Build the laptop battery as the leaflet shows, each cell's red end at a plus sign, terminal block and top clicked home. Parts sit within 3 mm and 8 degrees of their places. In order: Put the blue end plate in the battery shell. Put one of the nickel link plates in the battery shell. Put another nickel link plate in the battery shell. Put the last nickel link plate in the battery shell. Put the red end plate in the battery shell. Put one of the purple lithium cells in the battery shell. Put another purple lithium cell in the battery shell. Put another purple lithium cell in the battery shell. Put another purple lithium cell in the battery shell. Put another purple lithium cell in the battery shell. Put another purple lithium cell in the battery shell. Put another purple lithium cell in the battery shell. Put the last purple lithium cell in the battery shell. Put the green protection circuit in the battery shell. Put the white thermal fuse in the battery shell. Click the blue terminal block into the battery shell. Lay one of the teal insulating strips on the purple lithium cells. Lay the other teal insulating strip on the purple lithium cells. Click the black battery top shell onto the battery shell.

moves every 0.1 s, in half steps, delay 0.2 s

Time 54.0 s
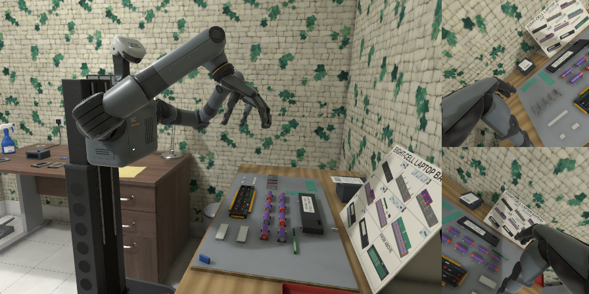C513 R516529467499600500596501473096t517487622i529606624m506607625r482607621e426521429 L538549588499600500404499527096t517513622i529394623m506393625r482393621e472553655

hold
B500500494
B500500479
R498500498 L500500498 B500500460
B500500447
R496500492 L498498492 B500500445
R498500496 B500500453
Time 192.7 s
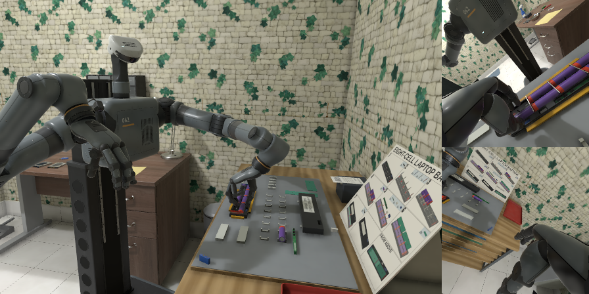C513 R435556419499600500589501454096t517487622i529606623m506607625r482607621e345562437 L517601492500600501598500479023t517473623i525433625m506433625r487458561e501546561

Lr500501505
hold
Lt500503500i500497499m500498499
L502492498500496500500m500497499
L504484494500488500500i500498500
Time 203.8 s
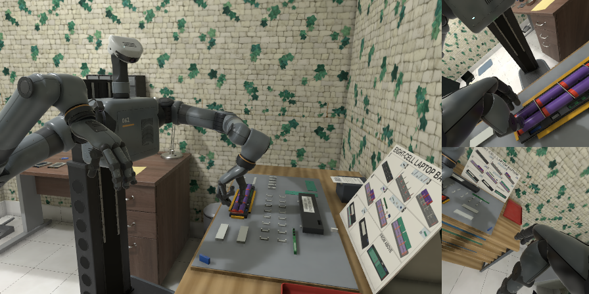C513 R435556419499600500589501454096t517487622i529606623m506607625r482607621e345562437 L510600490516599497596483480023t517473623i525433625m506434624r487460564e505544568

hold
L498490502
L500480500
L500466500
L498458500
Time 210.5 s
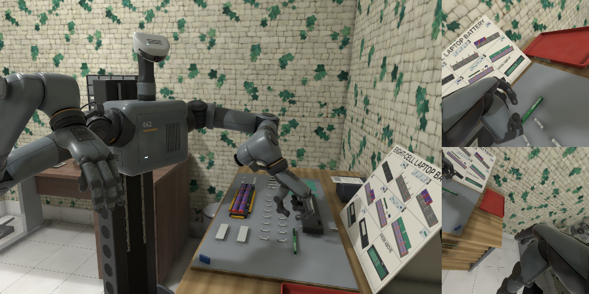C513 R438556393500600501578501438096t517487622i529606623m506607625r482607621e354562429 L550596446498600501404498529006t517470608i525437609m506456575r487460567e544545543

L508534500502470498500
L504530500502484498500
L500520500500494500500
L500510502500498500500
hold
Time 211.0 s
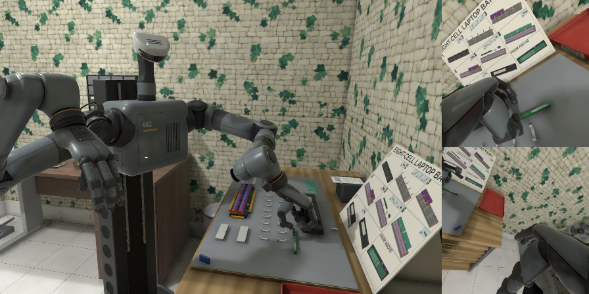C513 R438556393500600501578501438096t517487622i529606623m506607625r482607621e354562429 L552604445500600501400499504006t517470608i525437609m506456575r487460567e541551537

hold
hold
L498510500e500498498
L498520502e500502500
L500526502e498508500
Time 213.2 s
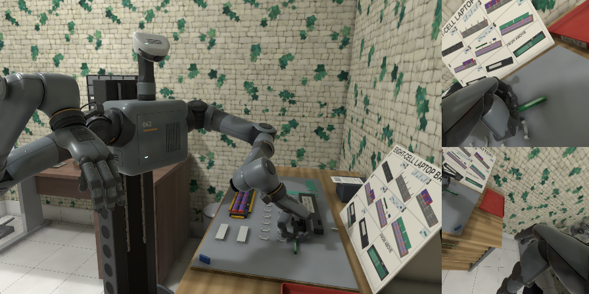C513 R438555393500600501578501438096t517487622i529606623m506607625r482607621e354562429 L552611446500600501400500503000t517464607i525446609m506456573r487460565e540553537

Lt501494498m500500497r500499498
hold
Lt501493497i500507496m500500498r500499498
hold
L500500500t501492496i499509495m500500498r500500497
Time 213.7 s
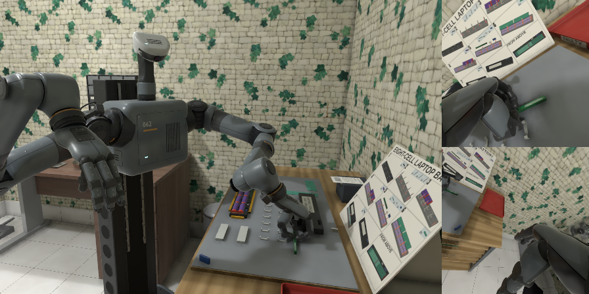C513 R438555393500600501578501438096t517487622i529606623m506607625r482607621e354562429 L552611446500600501400500503000t517464608i524447609m506456569r487459562e540553537

L500498500
L500494500t501490495i499510494m500500498r500499498
L500484500
L500476502t502489495i499511493m500499498r500499499
L500466506500504500500
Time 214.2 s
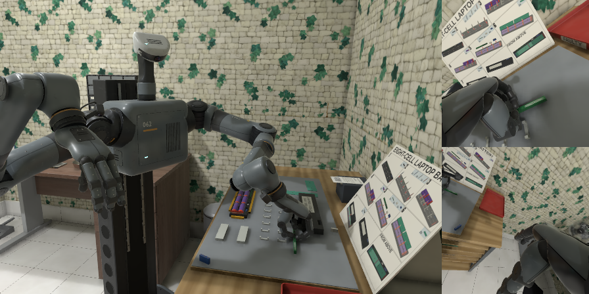C513 R439556393500600501578501438096t517487622i529606623m506607625r482607621e354562429 L552609446500600501400499503000t517464608i524447610m506456566r487458559e540552537

L497458510500512500500t502488494i499512492m500499498r500500498
L493464522500526498500
L490474535498538496500e521478563
L486482545498548496500e520478581
L485486549498552496500e517476595
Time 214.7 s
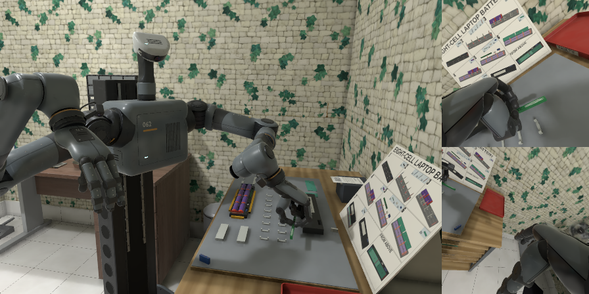C513 R438556393500600501578501438096t517487622i529606623m506607625r482607621e354562429 L550600452502600499403502526000t517464608i524447610m506455564r487458557e544547546

L485488551496554496500
L485490551496556498500
L485492551496556498500
L485494551496556498500
L487496551496556498500
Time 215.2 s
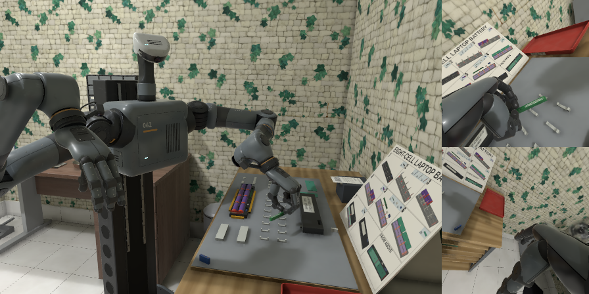C513 R439555393500600501578501438096t517487622i529606623m506607625r482607621e354562428 L546597464504600495426506567000t517464608i524447610m506455564r487458557e546541573

L487496551494556498500
L487496551494556500500
L487498551496556502500e470444566
L487500551496556502500
L489500549494554502500
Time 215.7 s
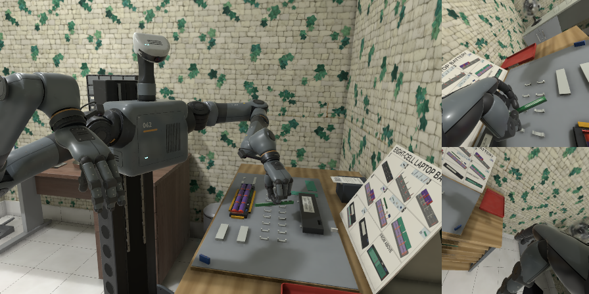C513 R439555393500600501578501438096t517487622i529606623m506607625r482607621e354562429 L541596479500599488477511597000t516463608i524447610m506455564r487458557e539530595

L492500542494548502500
L494498538496544502500
L492500538498544502500e489492513
L488502543496548504500e491512517
L484502545496552506500e496512508
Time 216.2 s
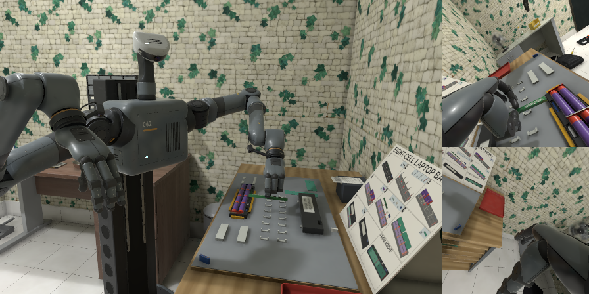C513 R438556393500600501578501438096t517487622i529606623m506607625r482607621e354562429 L539596490494599485516516597000t516463608i524447610m506455564r487458557e533521603

L487500547496556506500
L487498547496558506500
L487500547496558506500
L487502547498558508500
L487506547500558508500
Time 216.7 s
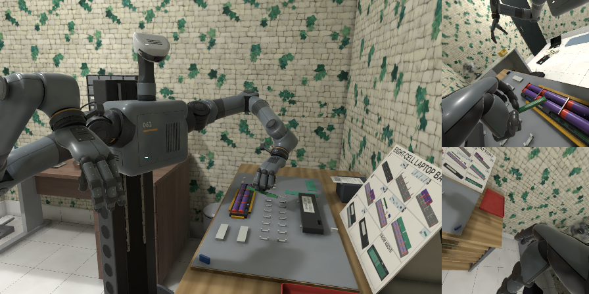C513 R438555393500600501578501438096t517487622i529606623m506607625r482607621e354562429 L534596505481597487566522572000t516463608i524447610m506455564r487458557e533524604

L487508547500558508500
L487508547500556508500
L487508547500556508500
L486510545500554506500e515512477
L488514541502550506500
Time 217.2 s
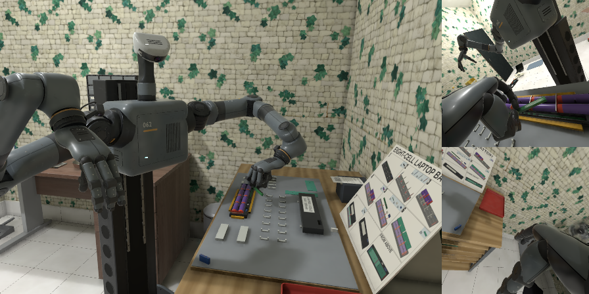C513 R439555393500600501578501438096t517487622i529606623m506607625r482607621e354562429 L531598517472596497590527534000t516464608i524447610m506455564r486458557e536530599

L490516533502540504500
L491516525502532504500
L495518516502522504500
L497518510502512502500
L498514504
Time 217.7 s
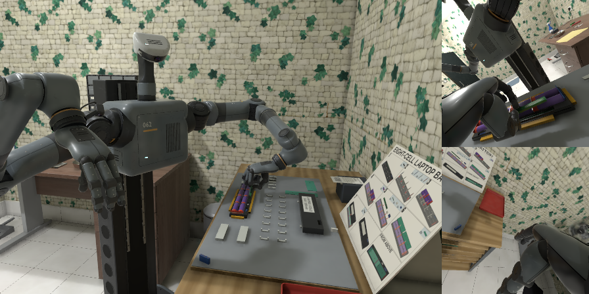C513 R438555393500600501578501438096t517487622i529606623m506607625r482607621e354562429 L528602525469595507595531501000t516464608i524447610m506455564r486458557e539533595

hold
hold
L500500500500500498500
L500502498500502492500
L500504498501500486500
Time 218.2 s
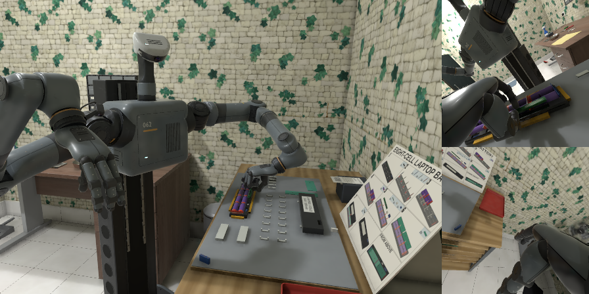C513 R439555393500600501578501438096t517487622i529606623m506607625r482607621e354562429 L528604526470595508595530499000t516464608i524447610m506455564r487458557e539534594

L498508500501500490500
L498510502500500496500
L500508502
L500506502
L500504500
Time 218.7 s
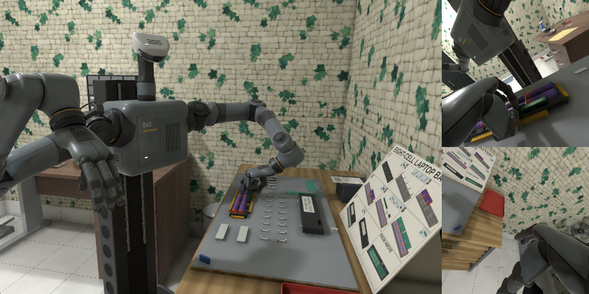C513 R438555393500600501578501438096t517487622i529606623m506607625r482607621e354562429 L528606526476597509597524499000t516464608i524447610m506455564r487458557e539534595

L502502496
L504500494
L504500494t504488493i499512491m500500499r500499500
L502500498498500494500
L498502500495500486500
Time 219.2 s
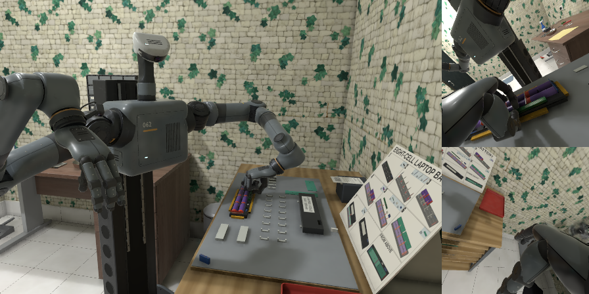C513 R439555393500600501578501438096t517487622i529606623m506607625r482607621e354562429 L528607525476597509597524499000t516464608i524447609m506455564r486457557e539534594

L496502500495500484500
L496502502495500488500
L498500502496500492500
hold
hold
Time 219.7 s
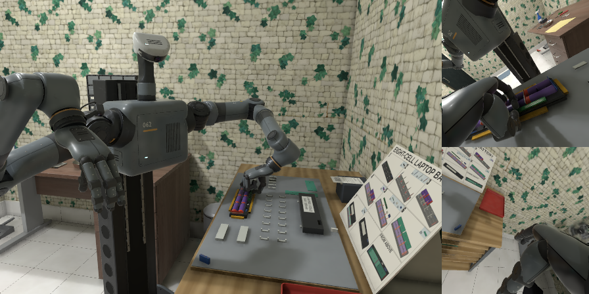C513 R439555393500600501578501438096t517487622i529606623m506607625r482607621e354562429 L528607525487599504599513498000t516464608i524447609m506455563r486457557e537531598

hold
Lt502494497i499506496
L502498500t501500500i500501500
Lt500501500i500499500
Lt500502500i500498500
L500496500t499503500i500497500
L500492500t500505500i501493500m500501504r500501503
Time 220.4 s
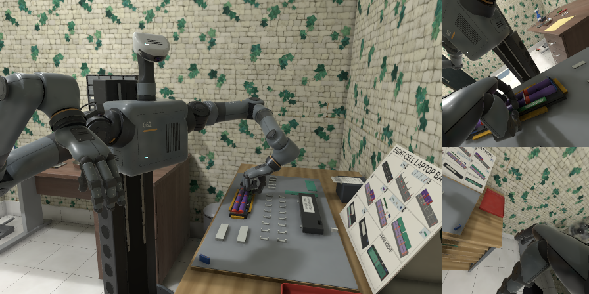C513 R438555393500600501578501438096t517487622i529606623m506607625r482607621e354562429 L528607525487599504599513498000t517464608i524447609m506455563r486457557e537531598

L500488500t501503500m500500506r500501505
L500484500t501501499m500500506r500501505
L500484500m500500506r500501505
L500486500m500500505r500501505
L500490500m500501505r500501504
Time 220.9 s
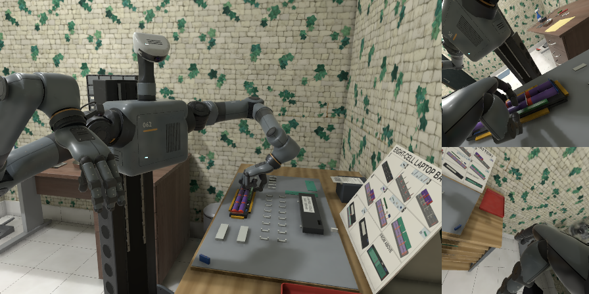C513 R438555393500600501578501438096t517487622i529606623m506607625r482607621e354562429 L528604525487599504599513498004t517468608i525440609m506455570r487458562e537530598

Lr500501503
L500498500
hold
hold
hold
L504492496500498500500t500502500i500498500
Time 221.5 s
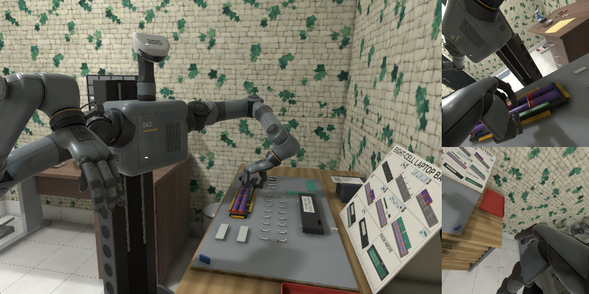C513 R438555393500600501578501438096t517487622i529606623m506607625r482607621e354562429 L528602525487599504599513498003t517468607i525440609m506456575r487460567e537529599

L511484489500494500500
L521482477500486498500
L530484464500478498500
L541486452500472498500e513502477
L553488443500466496500e515504473
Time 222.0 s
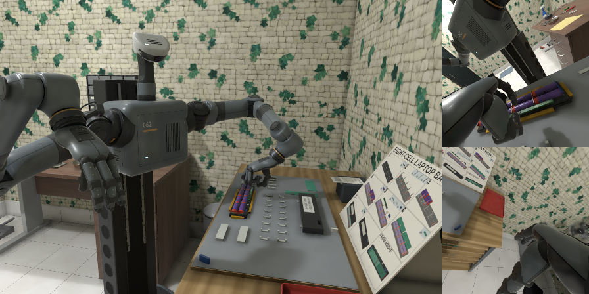C513 R438555393500600501578501438096t517487622i529606623m506607625r482607621e354562429 L534598519488599503599512511006t517470607i525438609m506456575r487460567e538529597

L558490435500462496500e514508471
L562492428500458496500e516510465
L566494426500456494500
L568496426500456494500
L568498426500456494500
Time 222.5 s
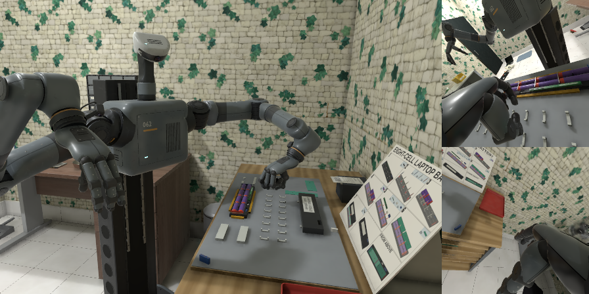C513 R438556393500600501578501438096t517487622i529606623m506607625r482607621e354562429 L551596500491600500588508547006t517470607i525438609m506456575r487460567e542532587

L566500426500456494500
L566502424500456494500e511504451
L566504424500456496500
L566506424502456496500
L566510426502456494500
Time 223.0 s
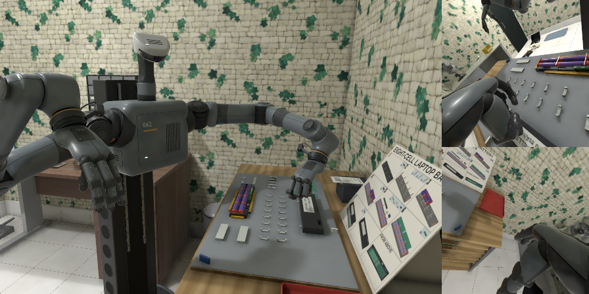C513 R438555393500600500578501438096t517487622i529606623m506607625r482607621e354562429 L567597481495600499564504576006t517470607i525438609m506456575r487460567e546535574

L564512428502458494500
L558514435502460494500e501502444
L549516445502466496500
L540520456500474496500
L526524471500482496500
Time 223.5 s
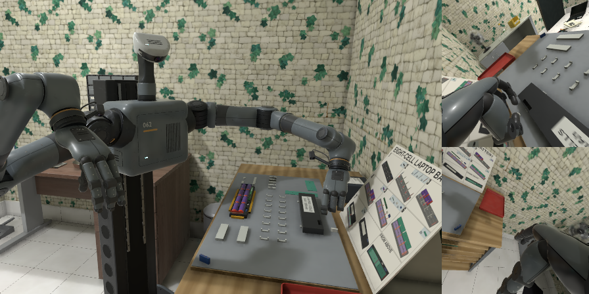C513 R438556393500600500578501438096t517487622i529606623m506607625r482607621e354562429 L584600463498600501532500595006t517470607i525438609m506456575r487460567e547537557

L515524485500490498500
L506516494500496498500
hold
L500502500
hold
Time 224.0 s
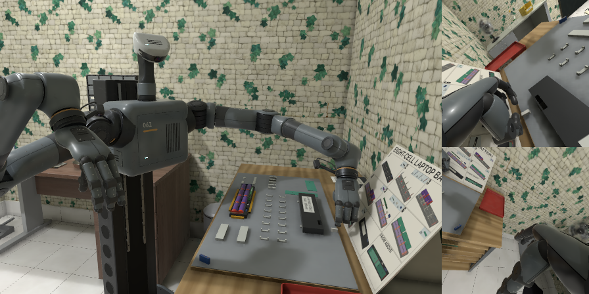C513 R439555393500600501578501438096t517487622i529606623m506607625r482607621e354562429 L588605458499600501523499597006t517470607i525438609m506456575r487460567e546540551

hold
hold
L494500502
L488502505500498500500
L490514505
L496524502
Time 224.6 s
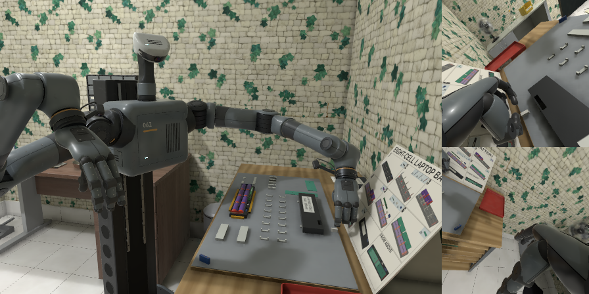C513 R439556393500600501578501438096t517487622i529606623m506607625r482607621e354562429 L586605458499600501523499597006t517470607i525438609m506456575r487460567e546540553

L498526500
L500522500
L500514500
hold
hold
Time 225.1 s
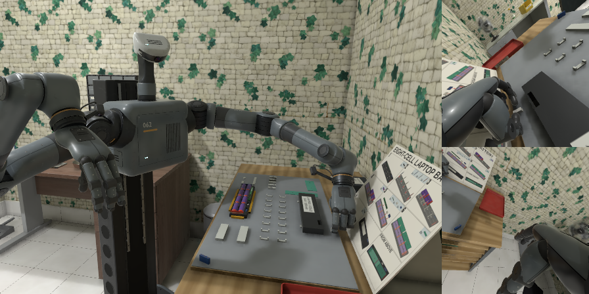C513 R439556393500600501578501438096t517487622i529606623m506607625r482607621e354562429 L586611459499600501522499597006t517470607i525438609m506456575r487460567e546543553

L500500500t500496500i500503500
Lt500494500i499505500
Li499505500
Li499505500
Lt500498500i499505500
Lt500498500i499505500
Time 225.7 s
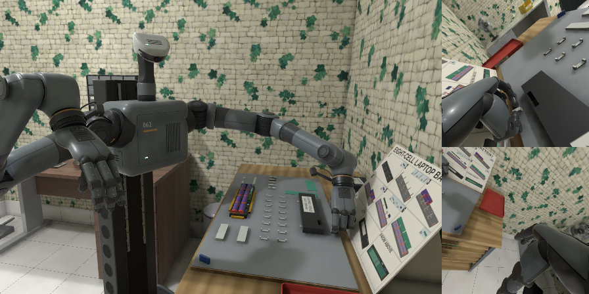C513 R438555393500600501578501438096t517487622i529606623m506607625r482607621e354562429 L586611459499600501522499597000t517465607i525443609m506456575r487460567e546543553

Lt500502500i500501499
Lt501498498i500504497m500500499r500500499
Lt502493496i500507495m500500497r500500497
Lt502489494i499509494
Lm500500497r500500497
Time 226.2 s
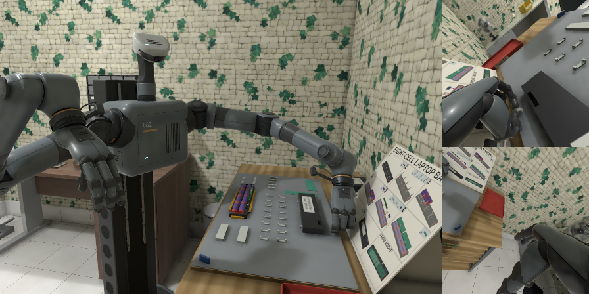C513 R438555393500600501578501438096t517487622i529606623m506607625r482607621e354562429 L586611459499600501522499597000t517465607i525447608m506456574r487460566e546543553

Lt501489495i499510494m500500497r500500497
Lm500500497r500500497
Lm500500497r500500497
Lt502489495m500500497r500500497
hold
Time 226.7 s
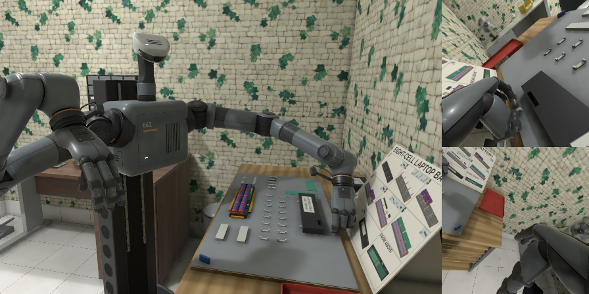C513 R438555393500600501578501438096t517487622i529606623m506607625r482607621e354562429 L586611459499600501522499597000t517464607i525446609m506456569r487460561e546543553

Lm500500497r500499497
hold
L500500500
L500498500m500499498r500499499
L500496500
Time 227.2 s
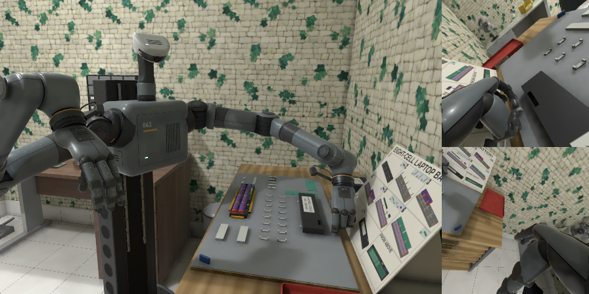C513 R438555393500600501578501438096t517487622i529606623m506607625r482607621e354562429 L586611459499600501522499597000t517463607i525446609m506456565r487459557e546543553

L500490500
L500480500
L496468502e502478508
L492458506498504500500e505474512
L481458515498512502500
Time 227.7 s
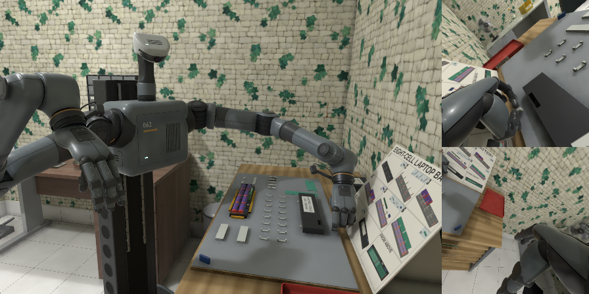C513 R439555393500600501578501438096t517487622i529606623m506607625r482607621e354562429 L586608458499600501523499597000t517463607i525446609m506455564r487458557e546540554

L463464526496524506500
L448474537494532508500
L438482545494538508500
L435486548497542510500
L435490548497542510500e498500532
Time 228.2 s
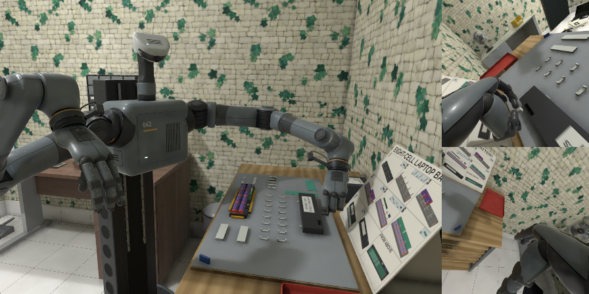C513 R438556393500600501578501438096t517487622i529606623m506607625r482607621e354562429 L576598465496600498541504591000t516463607i525446609m506455564r487458557e547537564

L433494548497542512500e498496530
L433496548499544512500
L432498546499544512500
L434500546499542512500
L433502548501542512500
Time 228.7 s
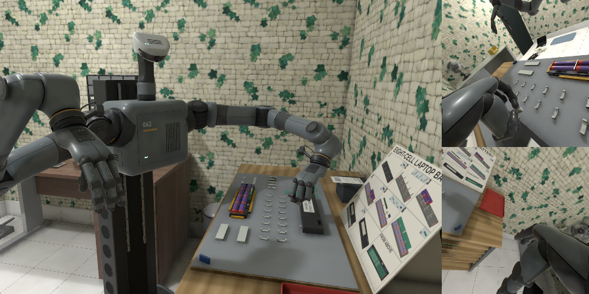C513 R438555393500600501578501438096t517487622i529606623m506607625r482607621e354562429 L556596480484599498575513564000t516463607i525446609m506455564r487458557e546538572

L432504546503542512500e499500510
L432506544503542512500
L432508544503542512500
L436514544505542512500
L440516541505540512500
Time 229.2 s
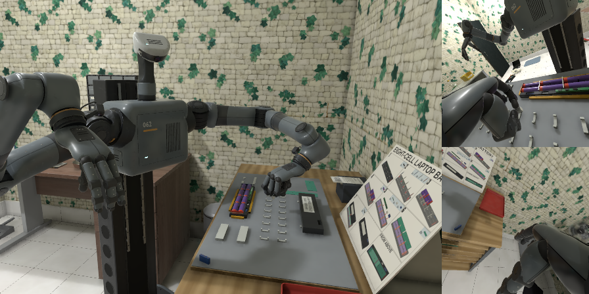C513 R438555393500600501578501438096t517487622i529606623m506607625r482607621e354562429 L539596491476597505592521534000t516463607i525446609m506455564r487458557e546539575

L444518537505534510500e500508498
L454520529504528506500e500508498
L469522520502520504500e500512496
L481524511502512504500e500512496
L492520506e500508496
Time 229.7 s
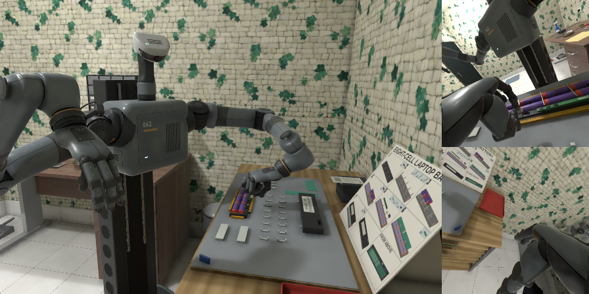C513 R438555393500600501578501438096t517487622i529606623m506607625r482607621e354562429 L524602502472595517596528503000t516463607i525446609m506455564r487458557e546542574

L498512502
hold
hold
hold
L500504498
L502508498
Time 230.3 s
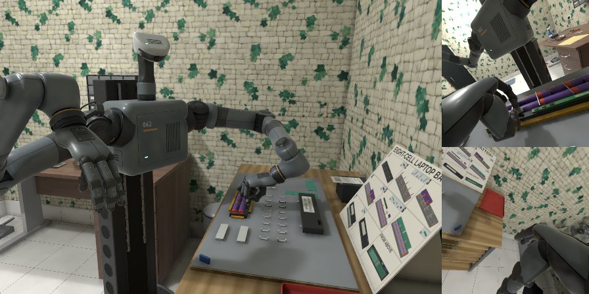C513 R438555393500600501578501438096t517487622i529606623m506607625r482607621e354562429 L523604503472594518596528502000t516463607i525446609m506455564r487458557e546543574

L502510500
L500510500
L498510500
hold
L500504500
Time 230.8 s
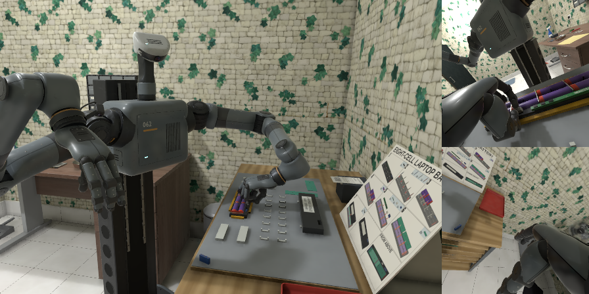C513 R438555393500600501578501438096t517487622i529606623m506607625r482607621e354562429 L523607502472594518596528502000t516463607i525446609m506455564r487458557e546545573

L502504498
L504504496
L504504494498500498500
L502504498492502494500
L498502502485502489500
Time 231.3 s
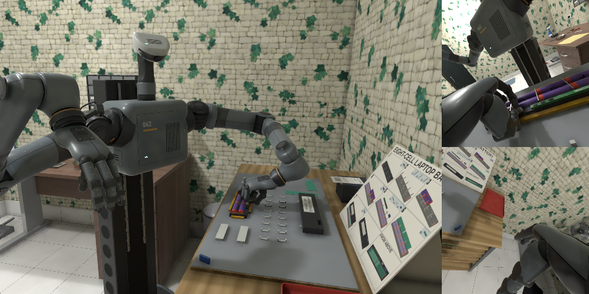C513 R438555393500600501578501438096t517487622i529606623m506607625r482607621e354562429 L523607502472594518596528502000t516463607i525446609m506455564r487458557e546545572

L498502504481500489500
L498502504483500491500
L498500504490500495500
hold
Lt504490495i499511493r500499500
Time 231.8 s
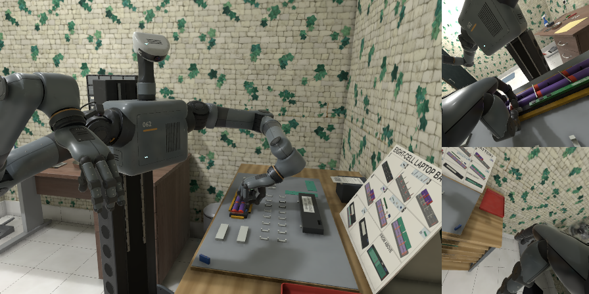C513 R438555393500600501578501438096t517487622i529606623m506607625r482607621e354562429 L523608502480598505598520498000t516463607i525446609m506455564r487458557e545543579

hold
L498502500500500498500
hold
L500502500500500500500
hold
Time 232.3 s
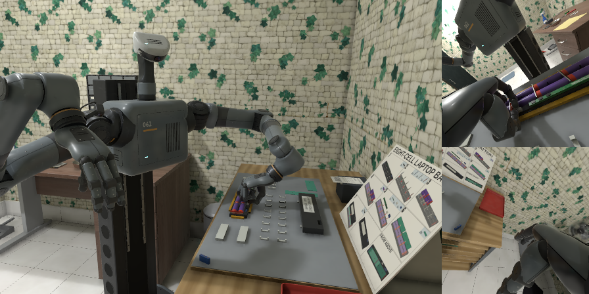C513 R438555393500600501578501438096t517487622i529606623m506607625r482607621e354562429 L523608502481598505598519498000t516463607i525447609m506455564r486457557e545543579

Lt503492496i499508494
L500500502t501497499i500503498
Lt500501500i500499500
L500500500t500502500
L500498500t500503500i500497500
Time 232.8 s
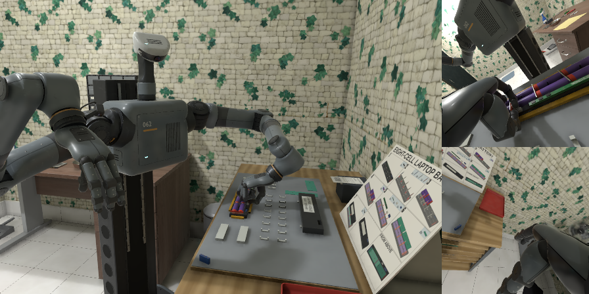C513 R438556393500600501578501438096t517487622i529606623m506607625r482607621e354562429 L523608502481598505598519498000t516463607i525446609m506455564r486457557e545543579

L500496500t500503500i500497500
L500494500t500504500i500495500
L500488500t500502500i500495500m500501505r500502504
L500484500t501501500m500502507r500501505
L500482500m500501508r500501505
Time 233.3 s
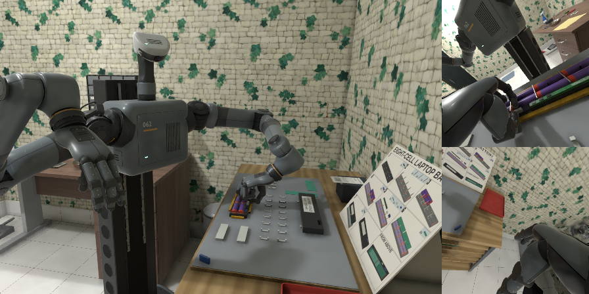C513 R439555393500600501578501438096t517487622i529606623m506607625r482607621e354562429 L523606502481598505598519498002t516468607i525441609m506456564r486457557e545542579

L500484500m500500506r500501506
L500490500m500499504
L500496500r500501504
L500498500m500500502
Lm500500501
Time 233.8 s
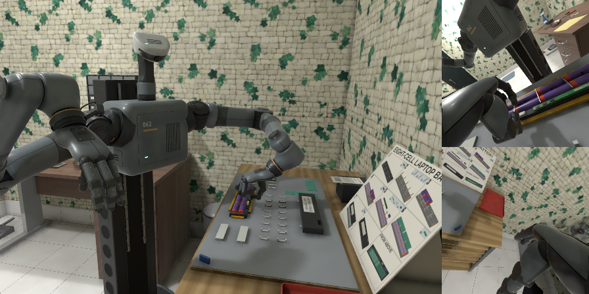C513 R438555393500600501578501438096t517487622i529606623m506607625r482607621e354562429 L523603502481598505598519498003t517468607i525439609m506456574r487460566e544541580

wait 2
L498492494500498500500t500502501i500498500e502490496
L495484486500494500500
L488482473500490498500t500502500
L482482457500484496500
L477484441500478496500
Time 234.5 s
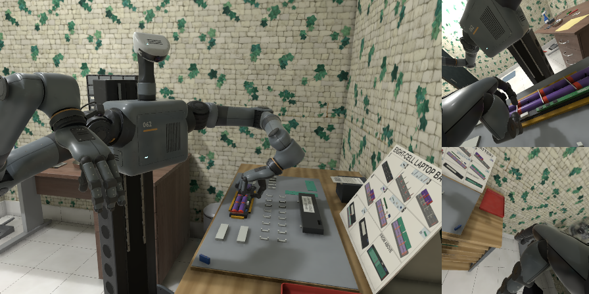C513 R439555393500600501578501438096t517487622i529606623m506607625r482607621e354562429 L522600499481598504598519502006t517469608i525437609m506456575r487460566e545539578

L472486429500472496500
L467488418500468494500e506500464
L463490410498464494500e506496456
L463492406498462494500e505494454
L461494404500462494500
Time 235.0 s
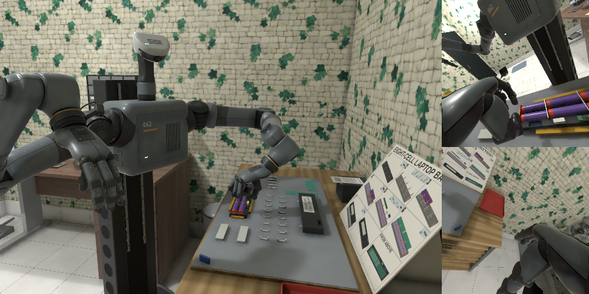C513 R439555393500600500578501438096t517487622i529606623m506607625r482607621e354562429 L514597478486599500595514528006t517470607i525437609m506456575r487460566e547539569

L461496404500462494500
L463500404500462494500
L463502404500462494500
L461502404500462494500e490480428
L461504404502462494500
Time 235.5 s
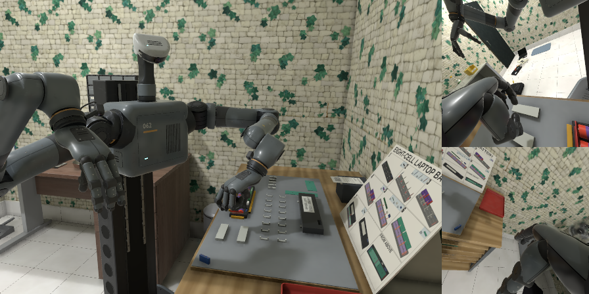C513 R438555393500600500578501438096t517487622i529606623m506607625r482607621e354562428 L505596455491600498582508557006t517470607i525437609m506456575r487460566e546539551

L463508404502462494500
L465512410502466494500
L467512418502468494500
L474514431500472494500
L479516445500478496500e473496447
